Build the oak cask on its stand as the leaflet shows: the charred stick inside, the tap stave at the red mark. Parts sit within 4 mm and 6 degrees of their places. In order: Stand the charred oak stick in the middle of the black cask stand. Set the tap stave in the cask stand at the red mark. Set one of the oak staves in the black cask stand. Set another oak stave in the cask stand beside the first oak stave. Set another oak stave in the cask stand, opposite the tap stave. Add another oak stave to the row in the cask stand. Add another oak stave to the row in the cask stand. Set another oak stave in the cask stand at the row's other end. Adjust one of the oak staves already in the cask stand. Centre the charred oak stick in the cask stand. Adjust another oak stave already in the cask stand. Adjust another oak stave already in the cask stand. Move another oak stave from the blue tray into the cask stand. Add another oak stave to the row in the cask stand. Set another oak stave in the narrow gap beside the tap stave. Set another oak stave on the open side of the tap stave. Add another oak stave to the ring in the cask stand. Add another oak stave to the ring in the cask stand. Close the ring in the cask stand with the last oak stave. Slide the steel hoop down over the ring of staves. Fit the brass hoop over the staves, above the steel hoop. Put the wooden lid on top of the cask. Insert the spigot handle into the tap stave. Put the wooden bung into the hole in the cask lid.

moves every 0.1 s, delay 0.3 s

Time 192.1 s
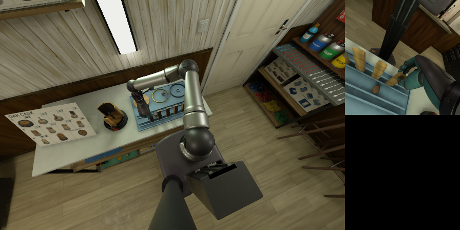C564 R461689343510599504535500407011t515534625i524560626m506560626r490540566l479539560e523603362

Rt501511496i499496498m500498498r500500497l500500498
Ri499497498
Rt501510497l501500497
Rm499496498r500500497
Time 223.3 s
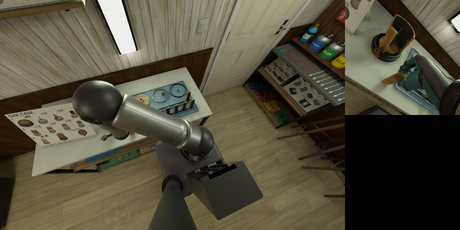C564 R423691317501600500457500590013t515533624i524560626m506560625r490540567l478539560e462555285

R501500500t500505499i499497499m500498499r500500499l501500499
Rt501510497i499496498m500497498r500500497l501500497
hold
Rt501511497i499495498m500496498r500500497
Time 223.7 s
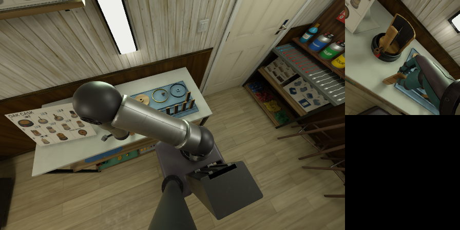C564 R423692317501600500457500590009t515533625i524557626m506556626r490540567l478539560e461555286

Rt501510497r500500497l501501497
Rt501509497
Rr500500497
Rr500500497l500500498
hold
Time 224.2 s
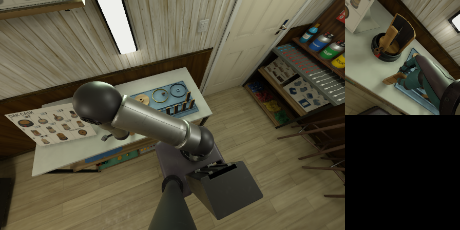C564 R423692317501600500457500590007t515535625i524556626m507557625r490540563l479539557e461555286

hold
R501490499r500501498l500501498
R501481499
R501471500
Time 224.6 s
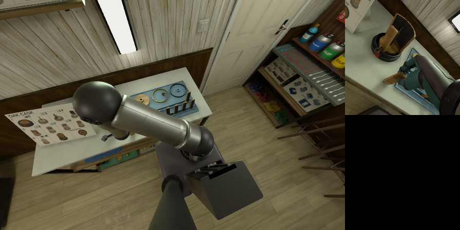C564 R423692317501600500457500590007t515535624i524556626m507557625r490540559l479540553e461556286

R502466500500497500500r500501499l500501499
R501463502499490500500
R500461504499481500500
R497457508498471499500r499501499
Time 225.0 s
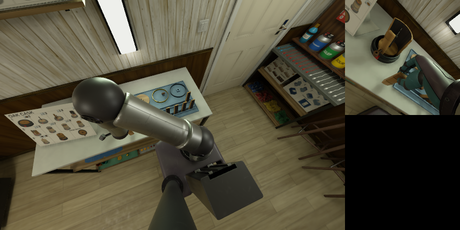C564 R423686317500600500457500590007t515535624i524556626m507557625r490541558l479541552e464552285

R496454510498465499500
R494450515499462499500
R492448518499461500500
R490447521500461500500
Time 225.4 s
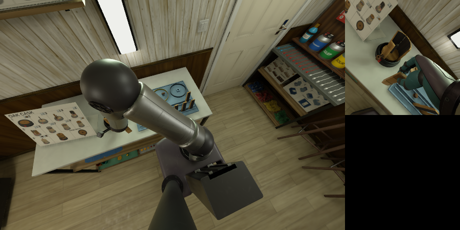C564 R422672319501600499437502577007t515535624i524556626m507557625r490542557l478541551e475542286

R490448522500463500500
R491453521500467500500
R493460518500472500500
R495470513500479500500
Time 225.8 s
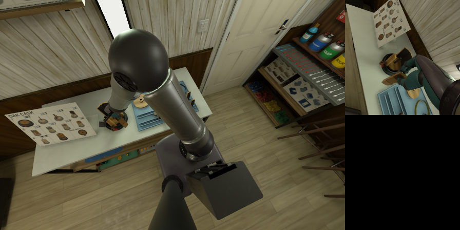C564 R418655325503600499409503542007t515535624i524556626m507557625r490542556l478541551e490533292

R497479509500485500500
R499488505
hold
hold
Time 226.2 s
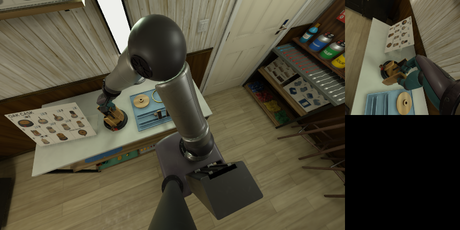C564 R416643331503600500401503511007t515535624i524556626m507557625r490542556l478541551e498531297

hold
hold
R498499506500500501500
R493499514
R487499525500500502500
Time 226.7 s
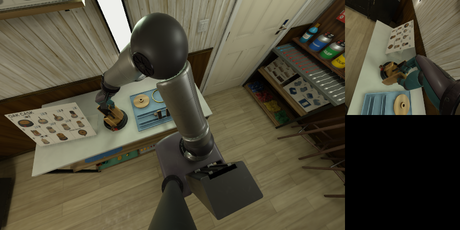C564 R415641332503600500400503507007t515535624i524556626m507557625r490542556l478541551e498531298

R483502533500499503500
R484516533
R487532527500499504500
R494548517501499507500
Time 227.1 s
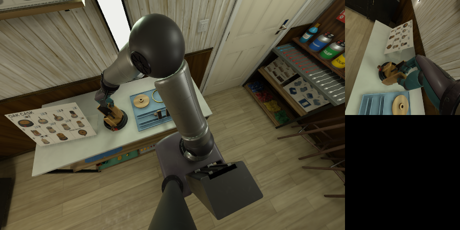C564 R413641336502600500400502507007t515535624i524556626m507557625r490542556l478541551e496532300

R500556509501498510500
R503558504501497512500
R502554503501498511500
R497543502500499508500
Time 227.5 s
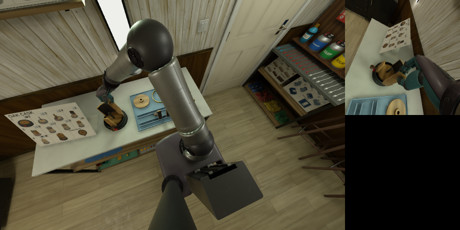C564 R407650345498600500400498505007t515535624i524556625m507557625r490542556l478541551e492539312

R492533501
R490524499
R492518498
R496510499
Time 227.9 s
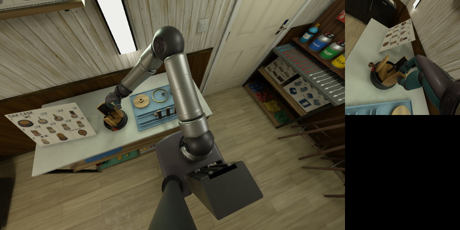C564 R407669346487599500401487502007t515535624i524556625m507557625r490542556l478541551e502558340

R500504500
hold
hold
hold
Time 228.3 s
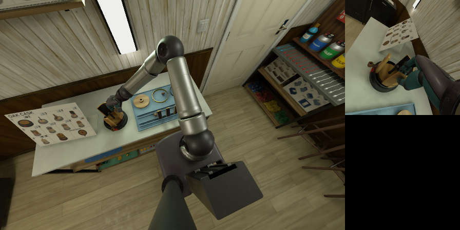C564 R404676347485599500401485502007t515535624i524556625m507557625r490542556l478541551e502567347

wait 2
R500501502498498501500i500496499m499495498
R499502505496498502500e491500496
R499504506e492502498
R500505504498499501500
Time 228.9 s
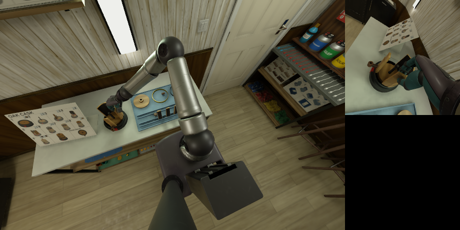C564 R403676347485599500401485502007t515535624i524556625m507557625r490542556l478541551e502568348

R502505500
R503504499
R505502499
R507500500
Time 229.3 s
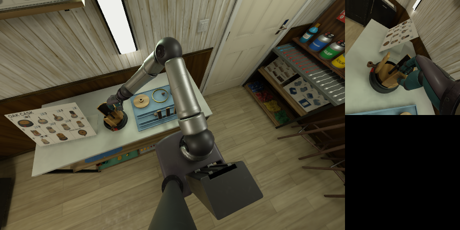C564 R403678348484599496401484501007t515535624i524556626m506556625r490542556l478541551e500568347

R507500500
R506502499
R501505499500500497500
R494507499501499495500
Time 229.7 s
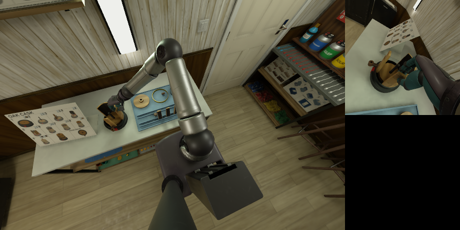C564 R404679348484599496401484501007t515535624i524556626m506556625r490542556l478541551e501570348

R488507500503498492500
R485507500504498491500
R486505500504498492500
R490505500503499493500
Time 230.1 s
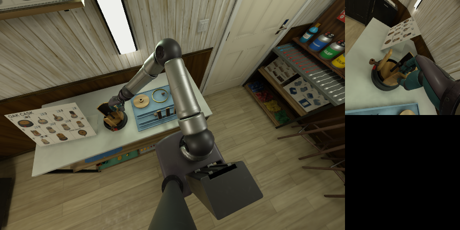C564 R404681348486599496401486500007t515535624i524556626m506556625r490542556l478541551e498569346

R495503501
R498503500
hold
hold
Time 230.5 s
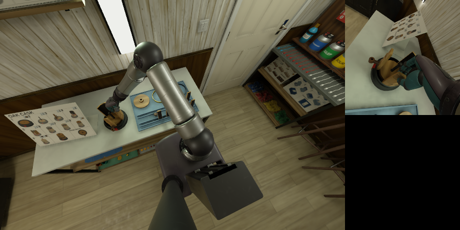C564 R400683349496600500400496498007t515535624i524556626m506556625r490542556l478541551e483565334

R502501499
hold
hold
Rt501505499i499498499m500498499
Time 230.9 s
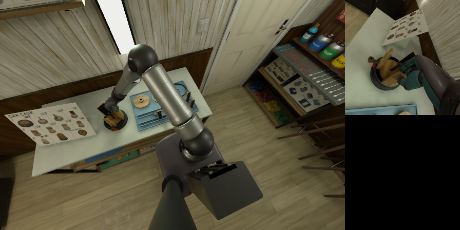C564 R399684349498600501400498498007t515535624i524556626m506556625r490542556l478541551e480565332

Rt501500500i500499500m500499500
Rt500498500i500502500m500502500
Rt500496500i500504500m500504500
Rt500492500i501510500m500510500r500499502l500499501
Rt500493500i500509500r500499504l501497503
Rt500497500i499506500m500505500l500498505
Ri499501500r500499507l500499503
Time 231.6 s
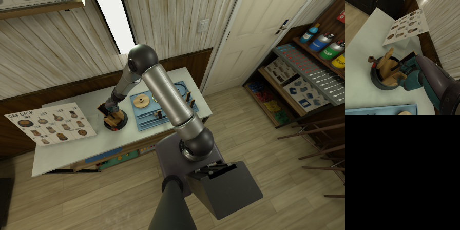C564 R399684349498600501400498498011t515532624i524558626m506558625r490542556l478541551e480565332

Rr500499505l500500502
Rr500499505l501500502
hold
hold
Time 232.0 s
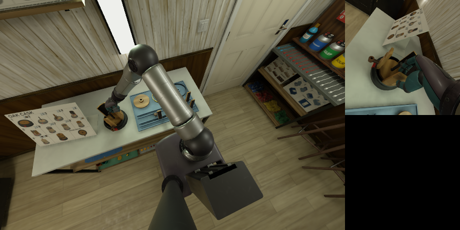C564 R399684349498600501400498498024t515527624i524566626m506566626r490541561l478539555e480565332

R501490500l500500502
R501480500
R501465499
R505457499500498500500l500500501
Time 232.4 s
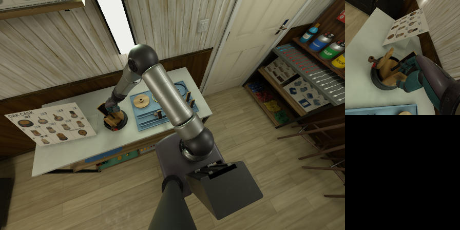C564 R399684349498600501400498498024t515527624i524566626m506566626r490540566l479539557e480565332

R518460499499489500500e512473484
R534471500498478500500
R548486501498469499500
R555496501498464499500
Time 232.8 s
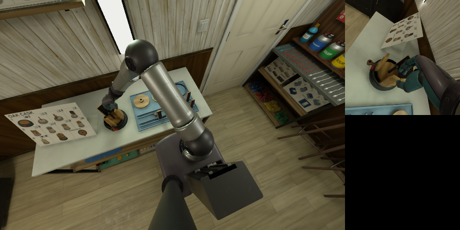C564 R399673349497600501400497496024t515527624i524566626m506566626r490540566l478539559e481558327

R558503500498461499500
R558505499498460498500
R558505499498460498500e511508515
R558505499498460498500e507508512
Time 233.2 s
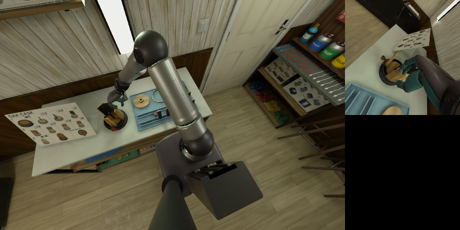C564 R414668349498600499407498462024t515527624i524566626m506566626r490540566l478539559e488553328

R559505500498460497500
R559506500498460497500
R559506499499460497500
R559505499499460497500
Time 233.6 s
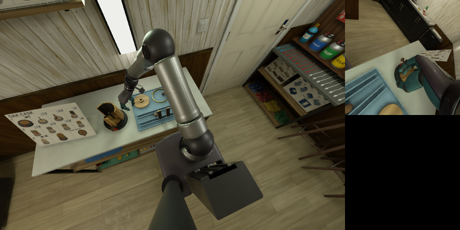C564 R433670349501600497434499425024t515527624i524566626m506566626r490540566l478539559e494555334

R559505499500460497500
R558505499500460497500
R557505499500461497500e500497497
R554506499500463497500e499496495
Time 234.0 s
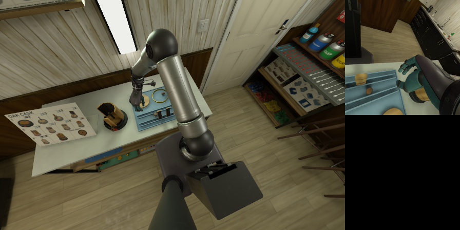C564 R453672349506600498474499403024t515527624i524566626m506566626r490540566l478539559e496556336

R545511499500469498500e497499497
R535516499500476498500
R521519499500485499500
R511518499
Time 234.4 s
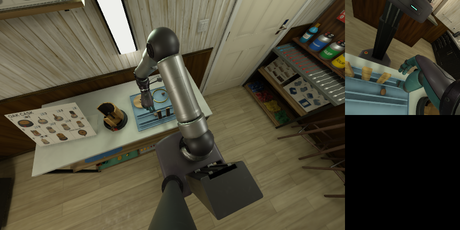C564 R471674349509600502518500402024t515527624i524566626m506566626r490540566l478539559e497555335

R504512499
hold
hold
hold
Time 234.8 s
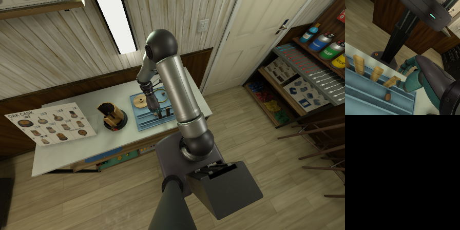C564 R478680349509600503535499406024t515527624i524566626m506566626r490540566l478539559e495556336

hold
R501506501501501500500
R501512502
R501518502
R501520501t500505500i500493500m500494500
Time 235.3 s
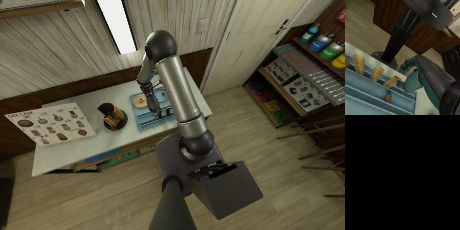C564 R478681349510599503535500406024t515527624i524566626m506566626r490540566l478539559e495557337

R502518500
R502514499t500505500i500493500m500494500
R501508499t500505500i500493500m500494500
Rt500504500i500493500m500494500
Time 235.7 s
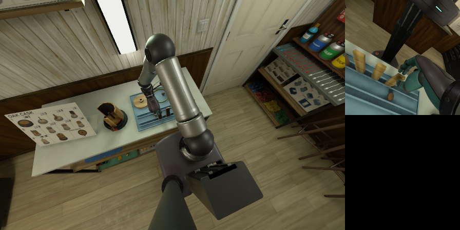C564 R478687349510599504534500406019t515529624i524563626m506563626r490540566l478539559e494561339

R501501500t500504500i500493499m500494500
Rt500503499i499496499m500499499
Rt500508497i499496498m500498498r500500498l501500499
Rt501511496m500498498r500500497l501501497
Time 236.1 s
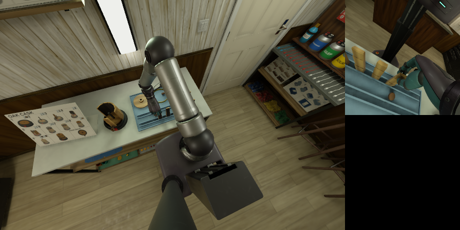C564 R478689349510599504534500406008t515533625i524556627m506557626r490540566l478539559e493563340

Ri499496498
Ri498494498m499495498r500500497
Rt501509498r500500497l500500498
hold
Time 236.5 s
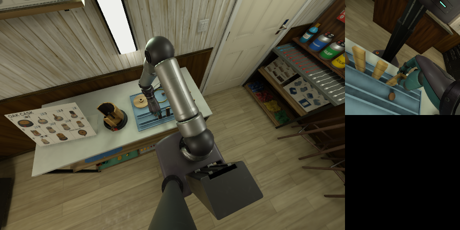C564 R478690349510599504534500406007t515534624i525555626m507557625r490540564l479539557e493564341

R501499499r500500497l500501498
hold
Ri499495498r500501497l501501498
hold
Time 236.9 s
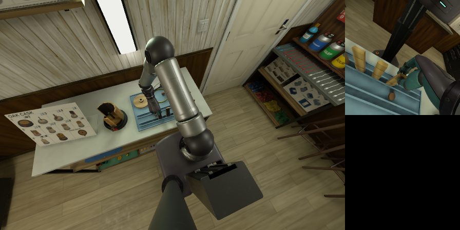C564 R478690350510599504534500406007t515533625i524555626m506556625r490540561l479540555e493564341

R501495499r500501498l500501498
R501487499
R501477499
R502469499500501500500t502510497r500501499
R500464495501506500500
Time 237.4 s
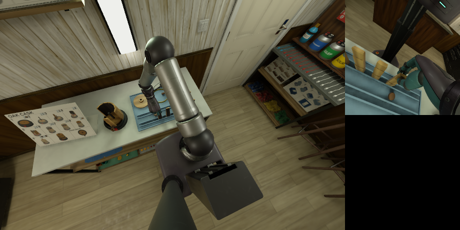C564 R478689349510599504534500406007t515534625i524555626m506556625r490541558l479541552e493563340

R498462490501514500500e512472482
R493461484501523500500
R490461480502531500500
R485463481502536500500
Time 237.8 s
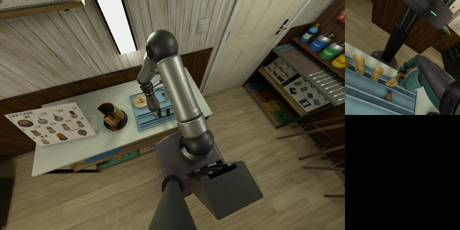C564 R478679349510599504531501405007t515534624i524555626m506556625r490542557l478542552e496557337

R479468485501539501500
R474474491500540501500
R470479495500540501500
R468482498500539500500e505488487
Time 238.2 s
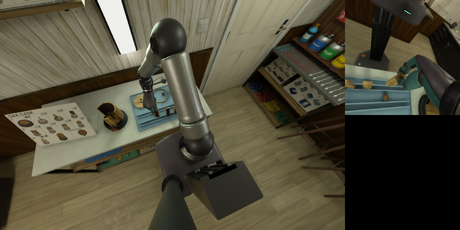C564 R474666343511599503495503400007t515534624i524555626m506556625r490542557l478542552e501547330

R467483498500539500500e503488485
R467483498500539501500e503488483
R468483499500540501500
R468483499500540501500
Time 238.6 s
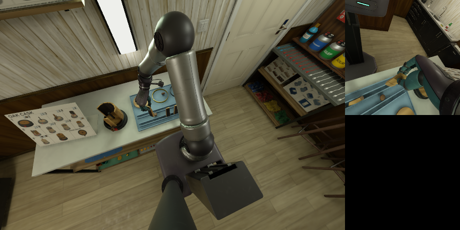C564 R463659341511599498451504413007t515534624i524555626m506556625r490542557l478542552e505541325

R468483499500539501500
R468483498500539501500
R468483498501539501500
R468483498501539501500
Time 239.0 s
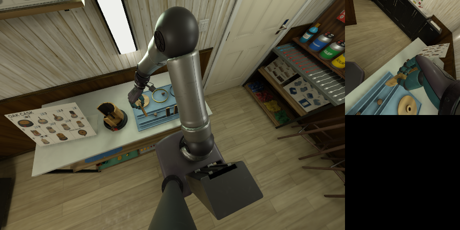C564 R451654340509599493417504444007t515534624i524555626m506556625r490542557l478542552e506537319

R468483498501540500500
R468483498500539500500
R469483498500538501500
R472484498500534501500
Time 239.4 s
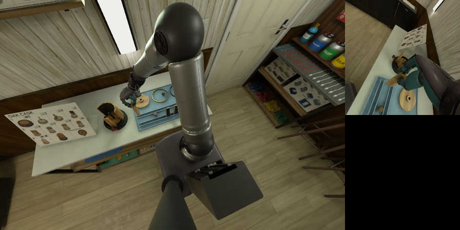C564 R440648340505599490401503487007t515534624i524555626m506556625r490542557l478542552e507532311

R476486498501530501500
R481489498501524500500
R486491498501518500500
R492494499500511501500
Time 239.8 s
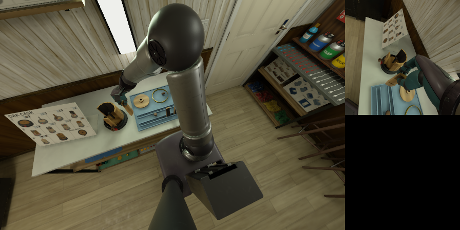C564 R429643340500599489405504530007t515534624i524555626m506556625r490542557l478542552e505529301

hold
hold
hold
R501499499501500500500
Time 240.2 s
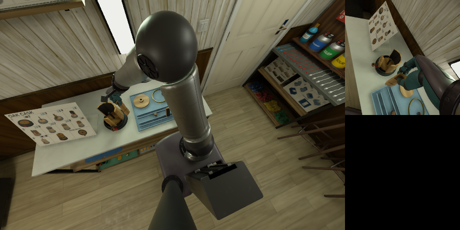C564 R424641339498599489412503548007t515534624i524555626m506556625r490542557l478542552e502528294

hold
hold
hold
Rt501510497m500497498r500501499
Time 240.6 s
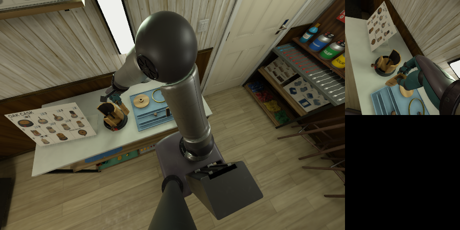C564 R424641340497599490413503549007t515534624i524555626m506556625r490542557l478542552e501528294

hold
R502499499
hold
R503500499
hold
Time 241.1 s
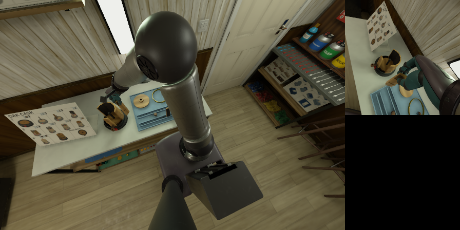C564 R424641340497599490413503549007t515534624i524555626m506557625r490542556l478542552e501528293

hold
hold
R493499497500501500500
R483498495499502500500
R469498492499503500500
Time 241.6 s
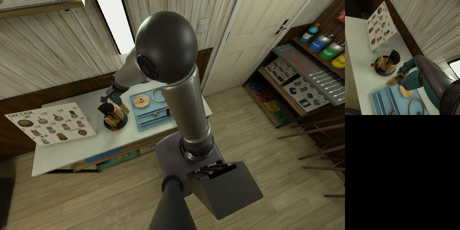C564 R424641339497599490413503549007t515534624i524555626m506557625r490543556l478542552e502528294

R459500491500504501500
R456510490500505501500e461516488
R459521490500505502500e460519494
R473532493501503503500
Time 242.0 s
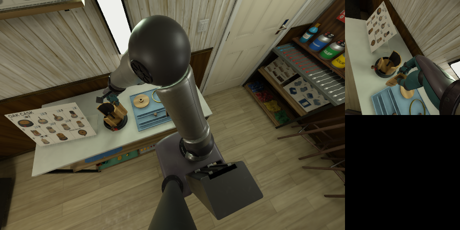C564 R419641338497599489414503550007t515534624i524555626m506557625r490543556l478542552e497530292

R488538496503500505500
R501542499504499506500
R506543501504498507500
R505543501504498508500e517533587
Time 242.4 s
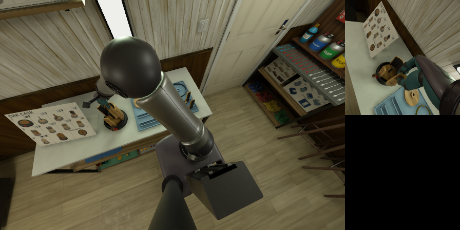C564 R405647335495599489416502554007t515534624i524555626m506557625r490543556l478542552e486535291

R500540502504498509500e513540578
R494536502
R491531503
R492525503500499502500
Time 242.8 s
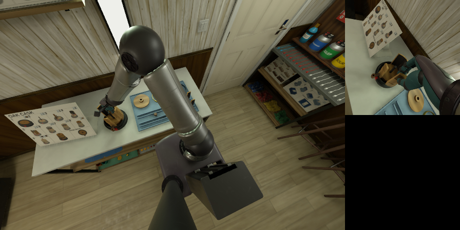C564 R405662336490599494415494553007t515534624i524555626m506557625r490543556l478542552e488543314

R494517503
R498509502
R500503500500500500500
hold
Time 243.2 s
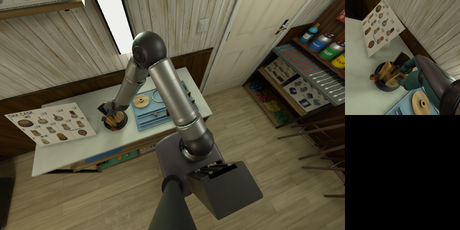C564 R402674337484599496415488552007t515534624i524555626m506557625r490543556l478542552e487554329

hold
hold
hold
hold
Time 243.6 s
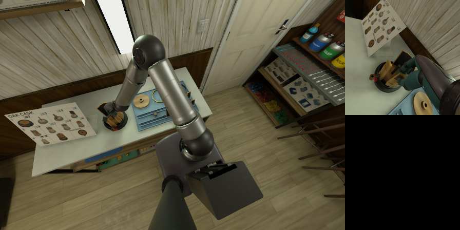C564 R401676337484599495415488551007t515534624i524555626m506557625r490543556l478542552e486557330

R501501502501500501500t503510497m500496499
R501502503501500502500
R501505503
R501505502
R501505500
R503504499
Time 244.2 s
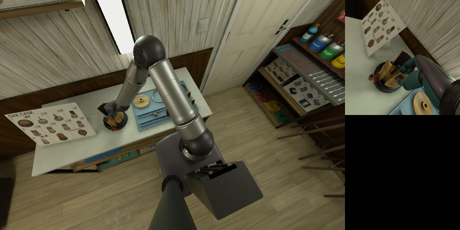C564 R401677338483598496415487551007t515534624i524555626m506557626r490543556l478542552e486558331

R505502497
R507501497
R506501497
R505502498
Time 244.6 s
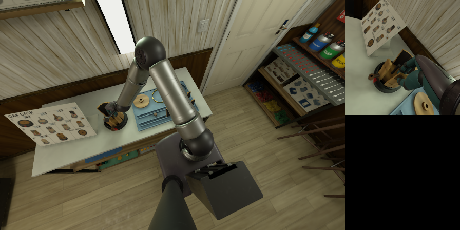C564 R401679338482598496415487551007t516534624i524555626m506557626r490543556l478542552e486560333

R501504500499499497500
R496505503498499495500
R490506506497498493500
R488507507496498492500
